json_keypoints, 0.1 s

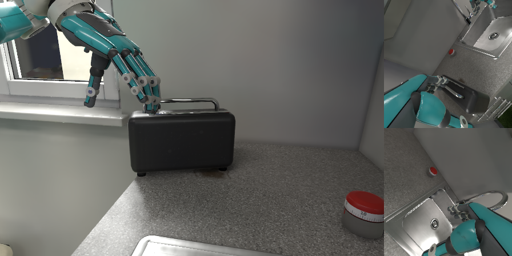R 387 32 244, 0 0 -100, 100 0 0, 63, tips 10 -8 81, 14 69 82, 3 70 83, -8 70 80, -19 69 68. L 231 275 300, 0 0 -100, -100 0 0, 63, tips 10 7 81, 14 -69 82, 3 -70 83, -8 -70 80, -18 -68 68. Camera 515 -217 300, -18 94 -30, 98 19 1
{"right": {"points": [386.9, 31.8, 363.8, 345.1, 31.7, 243.9, 428.5, 31.5, 243.8], "thumb": [9.8, -7.6, 81.3], "index": [13.9, 69.4, 82.1], "middle": [2.6, 69.8, 82.7], "ring": [-8.3, 70.0, 80.3], "little": [-18.6, 68.6, 67.6]}, "left": {"points": [230.9, 275.0, 419.7, 189.0, 274.8, 299.8, 272.4, 274.7, 299.6], "thumb": [10.0, 7.3, 81.4], "index": [13.9, -69.0, 82.2], "middle": [2.6, -69.6, 82.7], "ring": [-8.3, -70.0, 80.2], "little": [-18.5, -68.2, 67.8]}}

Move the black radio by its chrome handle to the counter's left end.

{"right": {"points": [387.0, 31.5, 364.1, 345.2, 31.5, 244.1, 428.6, 31.3, 244.0]}, "left": {"points": [230.9, 277.6, 417.0, 197.0, 275.3, 295.9, 272.3, 277.9, 298.2], "thumb": [10.0, 0.3, 82.4], "index": [13.9, -63.0, 83.2], "middle": [2.6, -64.7, 82.7], "ring": [-8.3, -65.2, 80.2], "little": [-18.6, -65.7, 69.6]}}
